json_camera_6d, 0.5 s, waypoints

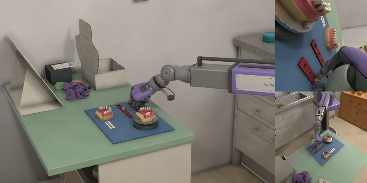R 0 65 1975, -16 57 81, -95 14 -29, 0, tips 15 40 122, 18 58 121, 6 37 88, -8 32 79, -18 32 71. Base. Camera 812, -2 -93 -37
{"arm": {"position": [0.000, 0.065, 1.975], "rotation": [0.274, 0.813, -0.514, -0.948, 0.139, -0.286], "gripper": 0.000, "thumb": [0.015, 0.040, 0.122], "index": [0.018, 0.058, 0.121], "middle": [0.006, 0.037, 0.088], "ring": [-0.008, 0.032, 0.079], "little": [-0.018, 0.032, 0.071]}, "base": [0.000, 0.000, 0.000]}

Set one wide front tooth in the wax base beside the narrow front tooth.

{"arm": {"position": [0.000, 0.062, 1.974], "rotation": [0.274, 0.813, -0.514, -0.948, 0.139, -0.286], "gripper": 0.000, "thumb": [0.015, 0.045, 0.120], "index": [0.019, 0.055, 0.120], "middle": [0.006, 0.037, 0.087], "ring": [-0.008, 0.031, 0.078], "little": [-0.018, 0.032, 0.071]}, "base": [0.000, 0.000, 0.000]}
